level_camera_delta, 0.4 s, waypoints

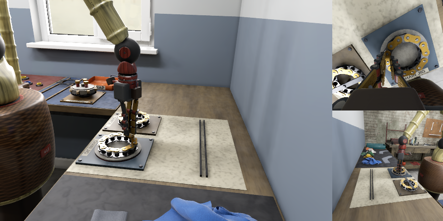R -121 397 806, -1 100 0, -52 0 -85, 11. Base. Camera 1261, 1 37 93, 100 -4 0

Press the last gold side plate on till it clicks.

R499511500500500500500
